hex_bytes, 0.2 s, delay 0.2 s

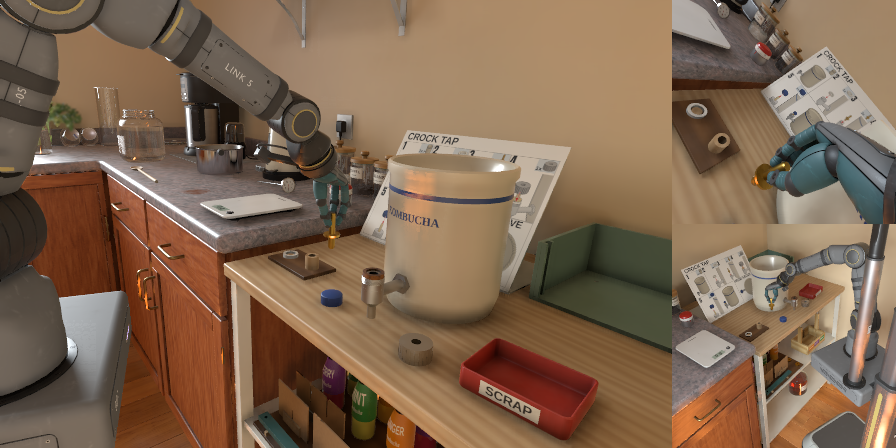R -2 210 735, 4 100 4, 60 -6 80, 4, tips 13 31 104, 20 47 105, 5 48 105. Base. Camera 1203, 1 28 96, 100 -3 0

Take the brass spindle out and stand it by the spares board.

8EA871889800800800FFF80180D7FA800800800800800800800800800
